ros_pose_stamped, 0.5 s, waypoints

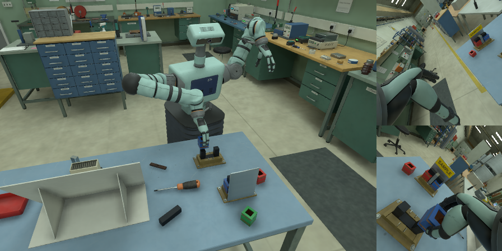R 447 -216 134, 1 1 -100, 97 -26 0, 38, tips 13 13 104, 18 63 105, 4 64 105. L 347 209 381, 0 0 -100, -100 0 0, 81, tips 13 10 103, 18 -89 104, 3 -90 105. Base. Camera 1158 -682 778, -74 40 -55, 48 87 -1
right_pose: {position: {x: 0.4474, y: -0.2162, z: 0.1345}, orientation: {x: -0.794, y: -0.609, z: -0.005, w: 0.002}}
right_gripper: {position: 0.0377}
right_thumb: {thumb_x: 0.0132, thumb_y: 0.0132, thumb_z: 0.1044}
right_index: {index_x: 0.0183, index_y: 0.0633, index_z: 0.1053}
right_middle: {middle_x: 0.0037, middle_y: 0.0637, middle_z: 0.1053}
left_pose: {position: {x: 0.3465, y: 0.2086, z: 0.3814}, orientation: {x: -0.707, y: 0.707, z: 0.000, w: 0.001}}
left_gripper: {position: 0.0806}
left_thumb: {thumb_x: 0.0127, thumb_y: 0.0103, thumb_z: 0.1033}
left_index: {index_x: 0.0178, index_y: -0.0891, index_z: 0.1043}
left_middle: {middle_x: 0.0034, middle_y: -0.0895, middle_z: 0.1052}
base: {forward: 0.0000, left: 0.0000, turn_left: 0.000}

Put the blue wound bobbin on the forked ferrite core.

right_pose: {position: {x: 0.4475, y: -0.2171, z: 0.1219}, orientation: {x: -0.789, y: -0.615, z: -0.004, w: 0.003}}
right_gripper: {position: 0.0232}
right_thumb: {thumb_x: 0.0146, thumb_y: 0.0331, thumb_z: 0.1004}
right_index: {index_x: 0.0178, index_y: 0.0508, index_z: 0.1030}
right_middle: {middle_x: 0.0037, middle_y: 0.0564, middle_z: 0.1040}
left_pose: {position: {x: 0.3475, y: 0.2096, z: 0.3809}, orientation: {x: -0.707, y: 0.707, z: 0.000, w: 0.001}}
